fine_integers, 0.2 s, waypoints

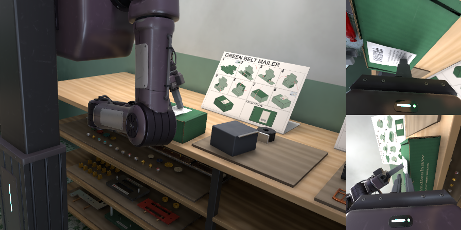R 368 -9 909, 98 5 -17, -17 -1 -98, 10. L 489 2 900, 13 -40 -91, 95 31 0, 0. Base. Camera -464 -748 1282, 73 60 -33, 65 -75 8
36755,-863,90890,-13664,12908,-10855,1002,48930,245,90013,16283,22318,-3593,0,0,0,0

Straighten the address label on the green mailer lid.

33329,-1185,91690,-13642,12928,-10861,1002,48932,249,89813,16285,22344,-3591,15,9,-3,-1
